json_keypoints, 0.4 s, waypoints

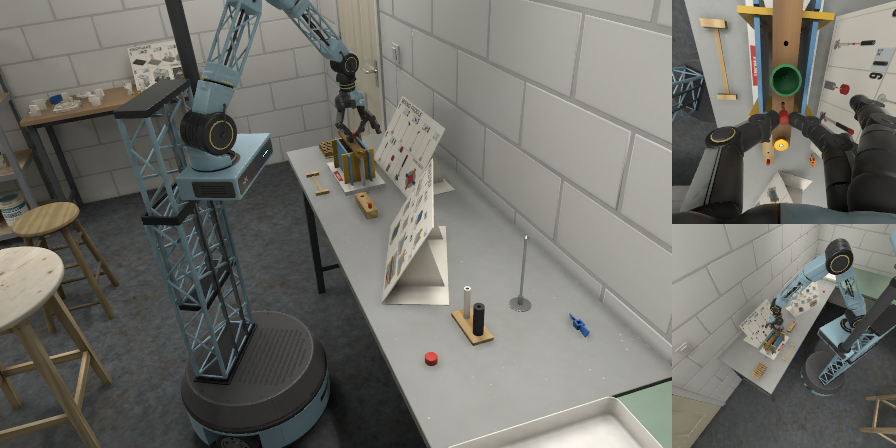R 421 487 218, 3 3 -100, 89 45 4, 8, tips 0 -17 175, 30 94 176, 0 14 178, -30 94 176. Base. Camera 855 -1483 1034, -23 82 -52, 97 21 -11
{"arm": {"points": [418.0, 483.7, 338.0, 408.7, 480.3, 217.5, 433.7, 493.0, 218.5], "thumb": [0.0, -16.9, 175.3], "index": [30.3, 94.1, 175.9], "middle": [0.0, 14.5, 177.8], "ring": [-30.3, 94.2, 175.9]}, "base": [0.0, 0.0, 0.000]}

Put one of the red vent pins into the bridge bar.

{"arm": {"points": [417.7, 483.2, 330.1, 412.3, 482.4, 209.8, 430.1, 491.4, 210.6], "thumb": [0.0, -6.3, 171.4], "index": [30.3, 94.1, 175.8], "middle": [0.0, -2.4, 170.6], "ring": [-30.3, 94.3, 175.8]}, "base": [0.0, 0.1, 0.000]}
